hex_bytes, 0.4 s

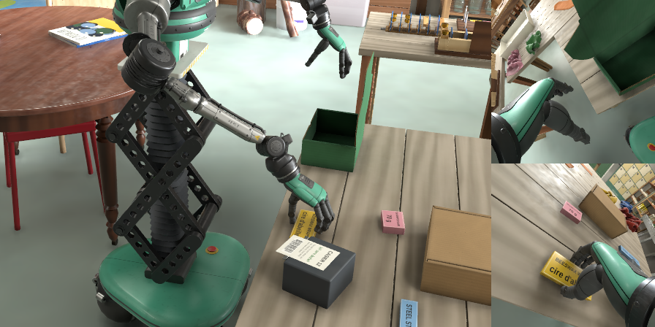R 180 892 1352, -1 100 -1, 96 1 -26, 54, tips 15 8 125, 21 76 126, 4 78 125, -13 78 121, -28 72 109. L 277 736 1997, -20 98 6, -95 -21 22, 96, tips 15 12 123, 21 -102 125, 4 -106 126, -13 -107 122, -28 -104 103. Base. Camera 1710, 1 48 88, 100 -3 0

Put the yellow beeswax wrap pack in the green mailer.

7FF8007F6800800800A2080F8BA7F38017BB7F57FF7B37F18007ED8007FF7FE800800800800800800800000800800800800800800800800800800800800800800800800800800
